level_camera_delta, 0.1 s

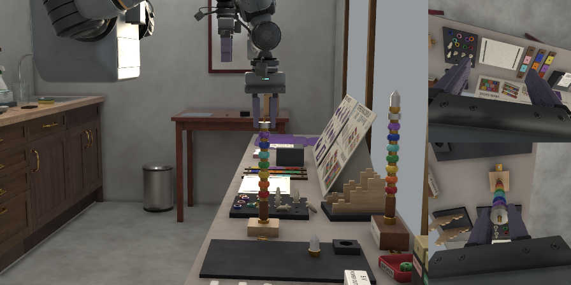R 122 163 1348, 0 100 0, -100 0 0, 29. L 40 8 1782, 0 100 0, 9 0 100, 94. Base. Camera 1242, 0 15 99, 100 0 0

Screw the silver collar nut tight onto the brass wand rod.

R501500500500554499472 L500500500 B500500500
